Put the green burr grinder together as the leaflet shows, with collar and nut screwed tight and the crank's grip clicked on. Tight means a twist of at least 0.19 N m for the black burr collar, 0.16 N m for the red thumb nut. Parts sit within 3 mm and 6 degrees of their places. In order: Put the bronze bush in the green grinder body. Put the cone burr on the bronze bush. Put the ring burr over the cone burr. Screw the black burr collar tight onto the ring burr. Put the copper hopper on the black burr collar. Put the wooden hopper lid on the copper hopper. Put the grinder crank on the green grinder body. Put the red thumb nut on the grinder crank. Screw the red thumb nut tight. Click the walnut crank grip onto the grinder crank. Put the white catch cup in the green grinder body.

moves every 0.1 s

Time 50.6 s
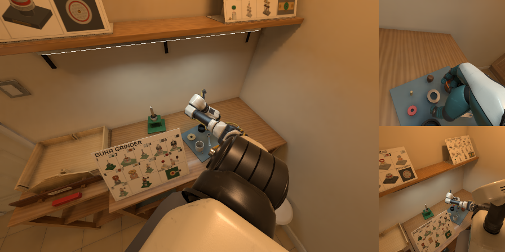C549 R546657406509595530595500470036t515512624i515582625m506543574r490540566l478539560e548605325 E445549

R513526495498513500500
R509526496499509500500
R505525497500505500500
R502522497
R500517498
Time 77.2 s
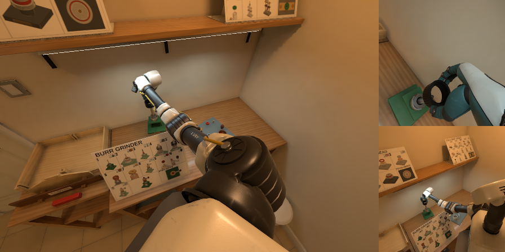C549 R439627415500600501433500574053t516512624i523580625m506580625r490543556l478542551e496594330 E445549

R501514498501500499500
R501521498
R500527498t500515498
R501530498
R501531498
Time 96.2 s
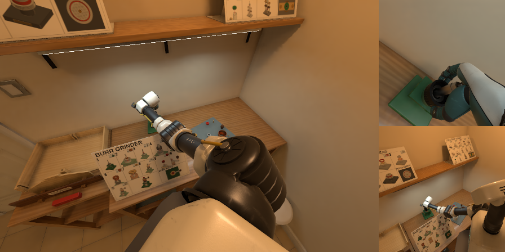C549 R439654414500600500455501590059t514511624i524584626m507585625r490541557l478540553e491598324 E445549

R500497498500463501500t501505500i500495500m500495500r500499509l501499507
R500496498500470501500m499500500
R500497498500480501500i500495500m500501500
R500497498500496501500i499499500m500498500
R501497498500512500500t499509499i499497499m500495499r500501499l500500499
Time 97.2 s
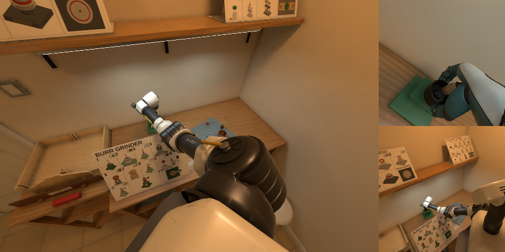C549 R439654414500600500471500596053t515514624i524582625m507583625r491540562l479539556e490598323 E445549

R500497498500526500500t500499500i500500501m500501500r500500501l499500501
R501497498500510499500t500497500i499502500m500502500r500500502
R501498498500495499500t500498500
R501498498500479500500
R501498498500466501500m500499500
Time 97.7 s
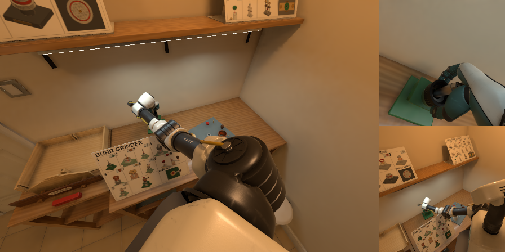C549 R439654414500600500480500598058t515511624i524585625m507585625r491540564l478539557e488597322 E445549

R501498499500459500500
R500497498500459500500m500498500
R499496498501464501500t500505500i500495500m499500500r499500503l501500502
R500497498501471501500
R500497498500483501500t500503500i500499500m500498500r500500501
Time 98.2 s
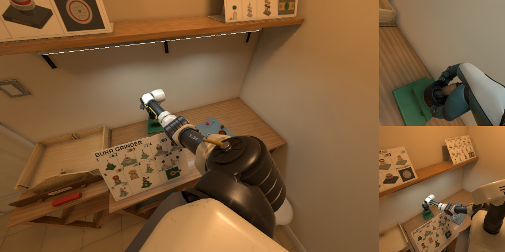C549 R439654414500600501428500569056t515512625i523583625m506585625r490540565l479539558e494595328 E445549

R500497498499499501500t500507499i500498500m500496499r500501498l500500499
R501497498500514500500t500513499i500495500m500493499r500500497l500500497
R501498498500528500500r500500497
R500498498500536500500t501513498i499493499m500493499r500500497l501501497
R500498499500541500500m500492499r500500497
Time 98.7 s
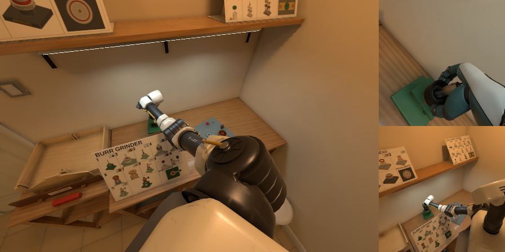C549 R439654414500600500441500581053t515514625i524582625m506583625r490540563l479539556e493598325 E445549

R501498499500541500500t500510499i499495500m500494500
R501497498501534500500t500503500i500498500m500498500r500500501l500499501
R501497498501523499500t500499500i500501500m500502500
R501497498500507499500t500498500i500503500m500503500
R501498498500492500500i500502500
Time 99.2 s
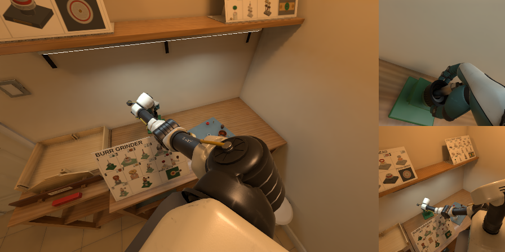C549 R439654414500600500492500600057t515512624i524584625m507585625r490540562l479539556e485595322 E445549

R501498498500476500500m500501500
R501498498500464500500i500499500m500498500
R501497499500459500500i500499500
R500498498500459501500t500501500i500498500m500499500r500500503l500500502
R499497498500465501500t500504500i500499500m500495500r500500504l500500503
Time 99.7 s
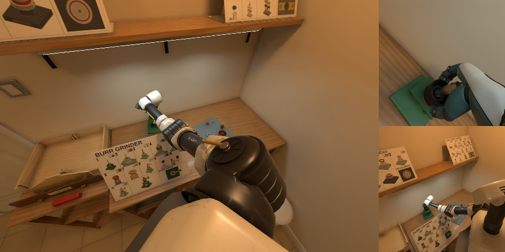C549 R439654414501600500439501579057t515512624i524584625m506585625r490540563l479539557e493597326 E445549

R500496498500473501500l500500503
Rt500501500i499499500m500499500
R500497498500502501500t499506499i499497500m500498499r500500499l501500500
R500498498500517500500t499512499i499494500m500496499r500500497l501500497
R501498498500530500500t500514499i500494500m500495499
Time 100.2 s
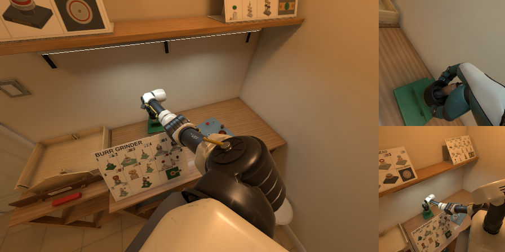C549 R439654414500600500429500570054t515513624i523582625m507583625r490540565l479539559e494596328 E445549

R500497498500538500500t501514498i500493499m500493499r500500497
R500498498500541500500r500500497l501500497
R500498498501540500500t501508499i499495500m500495499r500500499l500500499
R501497498501532500500t500502500i500499500m500499500r500500501l500500501
R501497498501520499500t500498500i500502500m500502500
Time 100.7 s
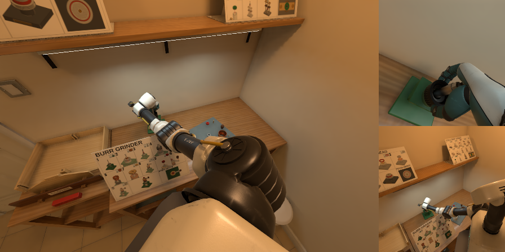C549 R439654414499600500487500599054t515514624i524582625m507584625r490540562l479539556e487597322 E445549

R501497498500504499500t500498500i500502500m500502500
R501498498500488500500
R501498498500473500500
R501498498500462500500i500499500m500498500
R501497499500459500500
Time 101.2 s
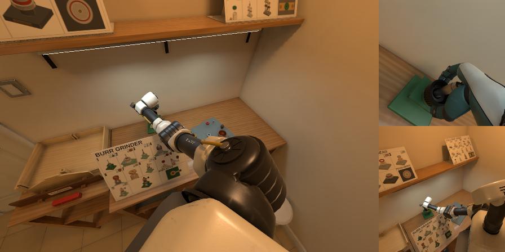C549 R439654414500600500461500592058t515512624i524585625m507586625r490540563l479539557e491599323 E445549

R500498499500460501500t500504500i499500500m499496500r500500503l500500503
R499497498500466501500t500502500i499499500m499499500
R499496498500475501500t500507500i500496500m499498500r500500501l500500501
R500496498500485501500t500512499i500494500m500496499r500500497l500500497
Rt500514499i500494500m500494499l501500497
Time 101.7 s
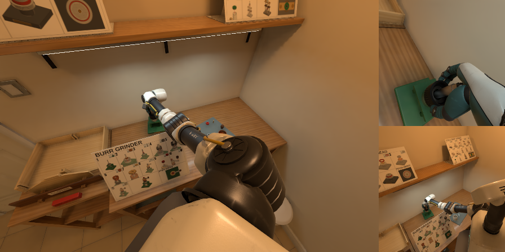C549 R439654414500600500420500561054t516513624i524582625m506583625r490540565l479539558e494593330 E445549

Rt499514498i499494500m500494499r500500497
Rt499514498r500500497l501501498
Rl501500498
R500497499500502500500r500500497l500500498
R500497499500508500500r500500497l500500498
R501497498500516500500
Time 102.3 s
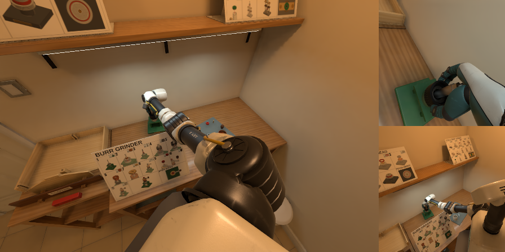C549 R439654414500600500421500561053t515514624i523581626m506583625r491540560l479539554e494593329 E445549

R501497498500527500500t499514498m501494499r499501498l500501498
R501498499500536499500
R501498499501541499500
R501497498501541499500t500511499i500495500m500495500r500501499l500501499
R501497498501534500500t500504500i500498500m500498500l500500499
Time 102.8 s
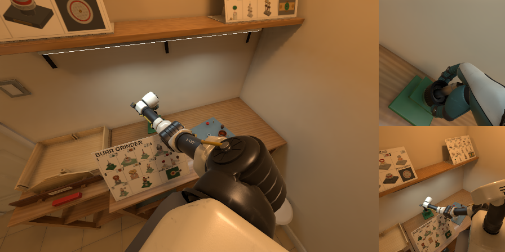C549 R439654414500600500473500596053t515514624i524582626m507584625r490541557l479541552e489598323 E445549

R501497499500524500500t500499500i500501500m499500500r500500501l500500501
R502497498500509500500t500497500i499502500m500502500r500499501l500499501
R502498498500493499500i499502500
R501499498500477500500
R500498498500465500500m500500499
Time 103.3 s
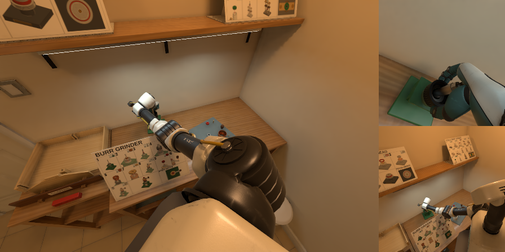C549 R439654414500600500479500598058t515511624i524584626m507586626r490540558l478540553e488597322 E445549

R501498498500459500500m500498500
R500497498500459500500
R500497498500464501500t500505500i500501499m499495500r500500508l501499507
R499496498500472501500t500502500m499499500
R500497498500485501500t501506500i500498500m499498500r500501505l501500505
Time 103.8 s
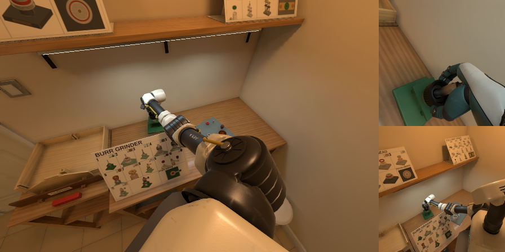C549 R439654414501600500424500566056t515513624i523585625m506583625r490540564l479539558e494594329 E445549

R499497497500500501500t501510499i500495500m500496499r500501498l500501499
R500498498500516500500t500513499i500494500m500494499r500500497l501500497
R500498498500529500500r500500497l501500497
R500497498500537500500t501514498i499494500m500492499r500500497l501500498
R500498498500541500500l500500498
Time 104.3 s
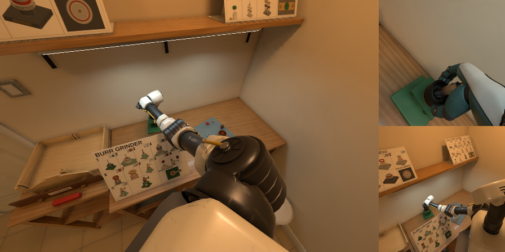C549 R439654414500600500448500585054t514514624i524582625m506583625r490540561l479539556e492598325 E445549

R500498498501541500500t501509499i499496500m500494499
R500497498501533500500t500502500i500499500m500498500r500500501l500500501
R501497498501522500500t500498500i500501500m500501500
R501497498500506499500t500498500i500502500m500502500
R501498498500490499500
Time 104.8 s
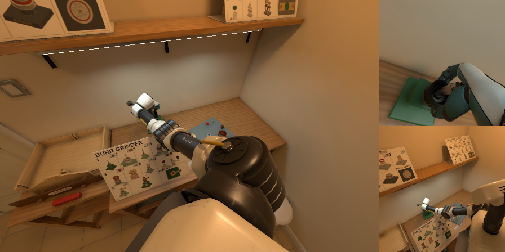C549 R439654414499600500493500600056t514512624i524584625m506584625r490540561l479539556e485595322 E445549

R501498498500474500500
R502498498500463500500i500499500m500499500
R501497499500459500500t500498500i500499500m500498500r500500501l500500501
R500497499500460500500t501502500i501500500r500500505l500500504
R499497498500466501500t501501500i500499500m500499500
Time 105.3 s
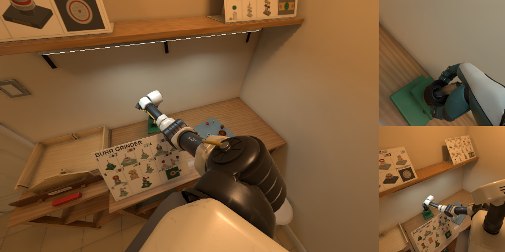C549 R439654414501600500438501578058t514511624i524584625m506584625r490540563l479539557e493597326 E445549

R500497498500474501500t501506500i500498500m500498500r500500502l500500502
R501497498500488501500t501511499i499495500m500496499r500500497l500500498
R501497498500503500500t500514499i499494500m500494499
R500497498500519500500l501500497
R500497498500531500500t500514499i500494500m500493499r500500497l501501497
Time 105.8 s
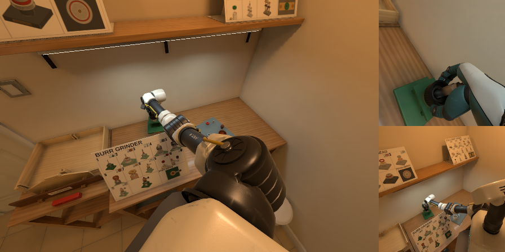C549 R439654414500600500429500571054t515514625i524582625m506583625r490540563l479539557e494596327 E445549

R500498498500538500500t500513498
R501498499501542500500m500492499r500500497l500500498
R501498499501539500500t500508499i499496499m500495499r500500499l500500499
R501497498501531500500t500501500i499499500m500499500r500500501l500500501
R501497498500518500500t500498500i500502500m500502500
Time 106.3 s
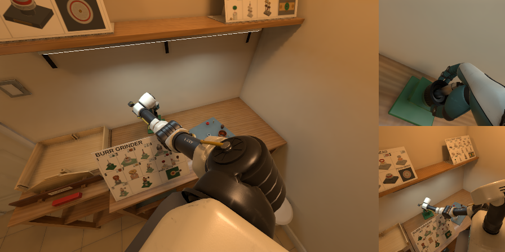C549 R439654414500600500487500599054t515514624i524582625m506584625r491540560l479540554e487596322 E445549

R501497498500503500500t500498500i500503500m500502500
R501498498500487499500i500502500
R501498498500471500500
R501498498500462500500i500499500m500498500
R501497499500459500500t500498500r500500502l500500501
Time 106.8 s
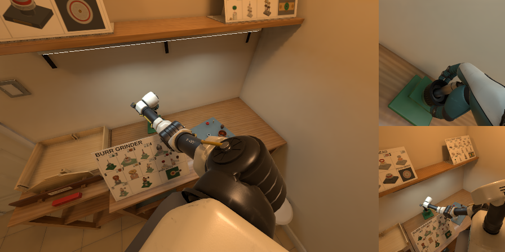C549 R439654414500600500459500591058t515512624i524585626m507586625r491540561l479540556e491599324 E445549

R500497499500461500500t500504500i499495500m500495500r499500505l500499504
R499497498500467501500m500499500
R499497497500476501500i500499500m500501500
R500497498500492501500i500499500m500498500
R501497498500507501500t500509499i500497500m500494499r500500497l500500498
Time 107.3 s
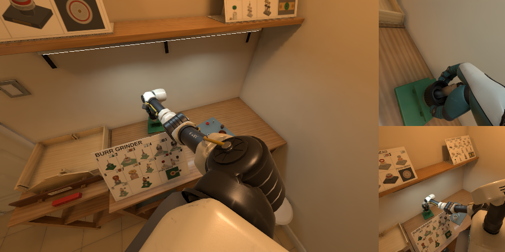C549 R439654414500600500422500562056t516512625i524583626m506584625r490540566l479539560e494593329 E445549

R501498498500522500500t500513499i499494500m500493499l501500497
R501498498500532500500
R500498498500539500500t501513499i499493500m500493499r500500497l501501497
R501498498500542500500i499493499m500492499
R501498498501538500500t500506500i500496500m500496500r500500499l500500499
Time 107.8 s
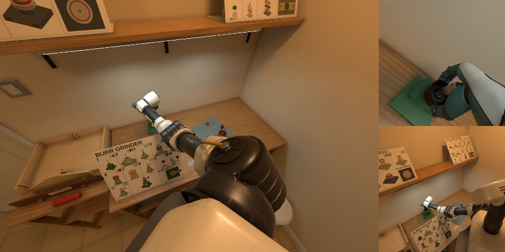C549 R439654414500600499467500595053t515514625i524582626m507583625r490540561l479540555e490598323 E445549

R501498498501529499500t499500500i499500500m500499500r500500502l500499501
R501498498500515499500t500498500i500502500m500502500r500500502
R501498498500500500500t500498500l500500501
R501498498500483500500i500501500
R501498498500469500500
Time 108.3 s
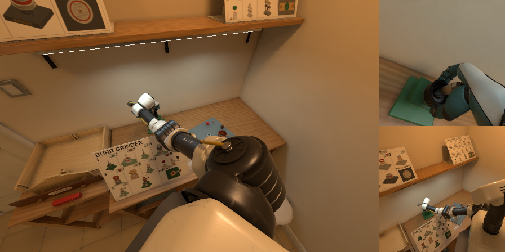C549 R440654414500600500488500599058t515512625i524585626m507585626r490540563l478539556e487597322 E445549

R501497498500461500500
R500497498500459500500i500499500
R500497499500461501500t500504500i500501500m500495500r500500503l501500503
R499497499500469501500m500499500
R500496498500478501500
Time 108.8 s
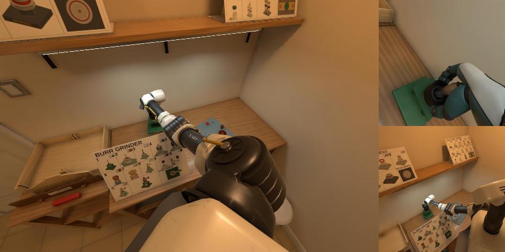C549 R439654414501600500427500568057t516512625i524585626m507584626r490540565l479539559e494595328 E445549

R500496497500488501500i500498499m500499499
Rt500508499i499495500m500495499r500501498l500500498
Rt500512498i499493500m500493499r500500497
R500497499t500512498l501500497
Rt500513498i500494499m500492499r500500497
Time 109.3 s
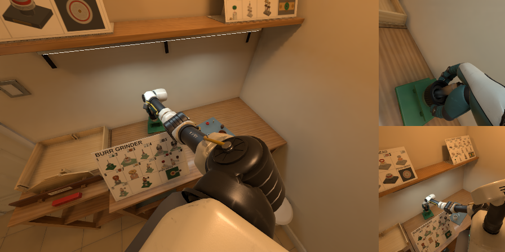C549 R439654414500600500420500560054t516514624i523582626m507583625r490540564l479539557e494592330 E445549

Rr500500497l501501498
Ri500496500l500500498
R501497498500503500500t500514498r500500497l500500498
R501497498500509500500
R501497498500519500500r500501497l500501498
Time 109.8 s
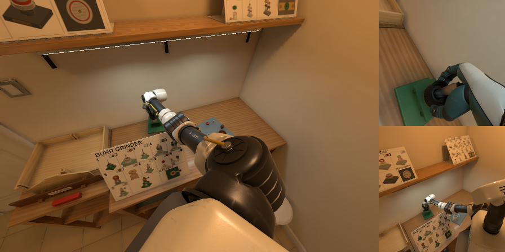C549 R439654414500600500423500564053t516514624i524582626m507583625r490540560l479540554e494594329 E445549

R500497498500530500500
R500497498500538499500
R501498498501541499500r500501498l500501498
R501498498501540500500t500509499i499497499m500495499r500501499l500500499
R501497498500532500500t500502500i500499500m500499500r500500501l500500501
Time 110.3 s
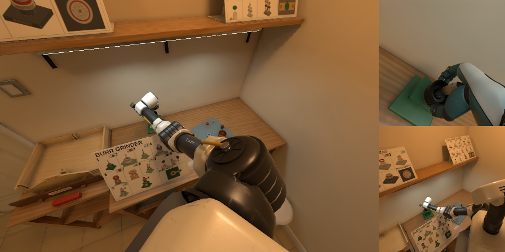C549 R439654414499600500476500597054t516514624i524582626m507583625r490541557l478541552e489598322 E445549

R501497498500520499500t500498500i500501500m500501500r500499501
R501497498500504499500t500497500i500502500m500502500l500500501
R501498498500488500500
R502498498500472500500
R501498498500462500500t500498500m500499500r500500501l501499501
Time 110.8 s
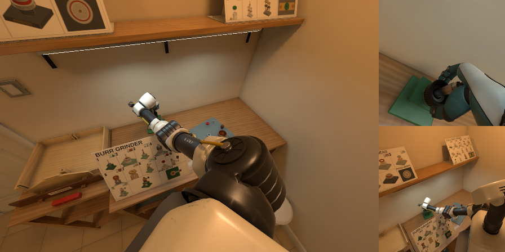C549 R440654414500600500474500597059t516511624i524585625m507586625r490541558l478541553e489598323 E445549

R500497499500460500500i500499500m500498500r500500503l500500502
R500497499500461501500t499504500i499496500m499496500r500500508l501499507
R499497498500466501500t499506500i499495500m499500500
R500497498500475501500i499495500
R500497498500490501500t500502500i500499500m500498500l500500501
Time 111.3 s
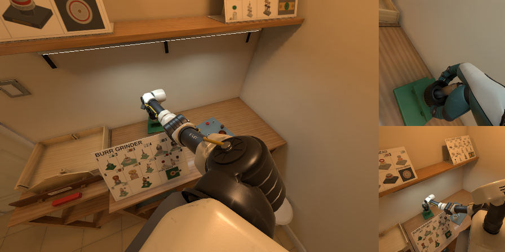C549 R439654414500600500425500567056t515512624i524582625m506584625r490540566l479539559e494593329 E445549

R501497498500505500500t500507500i500497500m500495500r500500499l500500498
R501498498500520500500t500513499i500495500m500493499r500500497
R501498498500532500500t501514499i499494500l501500497
R501498498500539500500t501514498i499493499m500493498r500500497
R501498498501542500500i499492499r500500497l501500498
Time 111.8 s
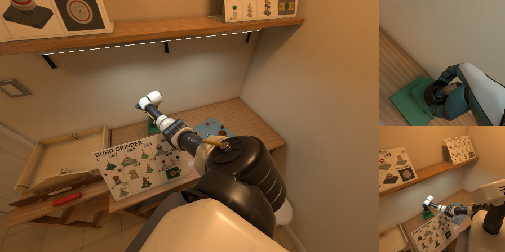C549 R439654414500600499452501588053t515514625i524582626m506583625r491540563l479539557e492598324 E445549

R500498498501538500500t500507500i499495500m500496500r500500499l500500499
R500497498501530500500t499500500i500499500m500499500r500500501l500500501
R501497498500517500500t500498500i500502500m500502500
R501498498500501500500t500498500i500502500
R501498498500485500500
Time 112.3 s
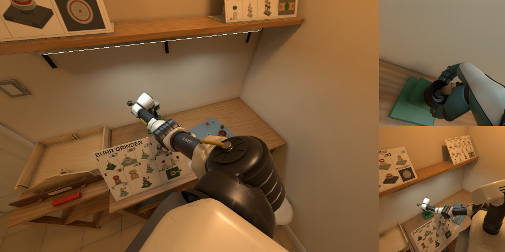C549 R439654414500600500493500600057t515512625i525584625m506584625r491540563l479539557e486595322 E445549

R501498498500470500500
R501497498500461500500
R500497499500459500500
R500497499500461500500t500505500i499500500m500495500r499500503l500500502
R500497498501468501500t500500499m501500500
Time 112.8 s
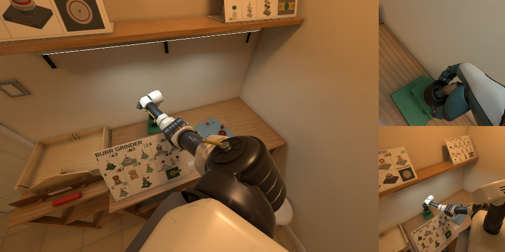C549 R439654414501600500435501576057t515512625i524585626m506584625r490540564l479539558e493596327 E445549

R500497498501478501500t500504500i499498500m500498500r500500502
R500497498500493501500t500509499i500495500m500497499r500500498l500500498
R500497498499508501500t500513499i500493500m500494499r500500497
R500497498500523500500r500500497
R500497498500534500500t501514498i499494499m500493499r500500497l501500498
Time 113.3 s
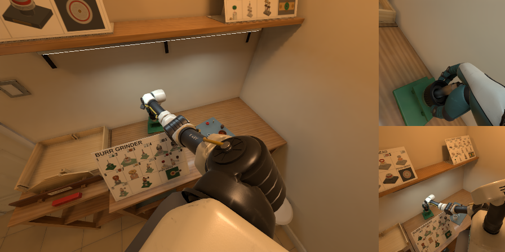C549 R439654414500600500432500573054t515514624i524582626m506583625r490540563l479539557e494596327 E445549

R500497498500540500500i499493499r500500497l501501498
R501497498500542500500l500500498
R501497498501536499500t501506500i500497500m500497500r500500499l500500499
R501497498501528499500t500499500i500500501m500501500r500500502l500499502
Rt499497500i500502500m500502500r500500502l500500502
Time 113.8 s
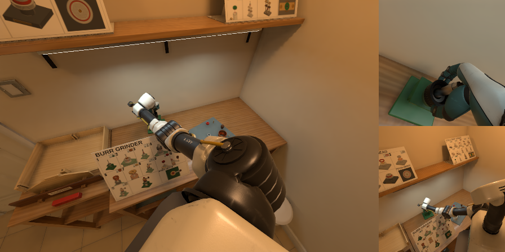C549 R439654414500600500489500599055t515513624i524583626m506584625r490540561l479540555e486596322 E445549

R501497498500498500500
R501498498500481500500t500499500
R501498498500468500500
R501498498500461500500i500499500
R500498499500459500500
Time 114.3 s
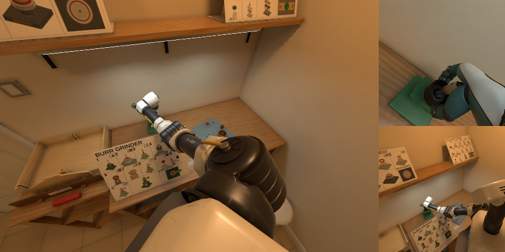C549 R439654414500600500456500590059t514511624i524585625m506585625r490540562l478540557e492599324 E445549

R500497499500462500500t501505500m500495500r500500504l500499503
R500496498500470501500
R500497498500481501500t501500500m500495500
R500497498500496501500t499503500i499498500m500499500
R500497498500511500500t499509499i499496500m500497499r500501498l501501498
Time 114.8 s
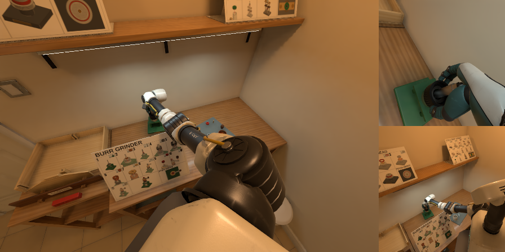C549 R439654414500600500423500563056t516511624i524583625m506582625r490540566l478539560e494593329 E445549

R501498497500525500500t499515499i499493500m500496499r500500497
R500498497500535500500t501514499m500495499r500500497l501501497
R500498498500540500500t502514498i500493499m500493499r500500497l501500497
R500498499500542500500t502511499i500494500l500500498
R500498498501535500500t501504500i500497500m500497500r499500500l500500501
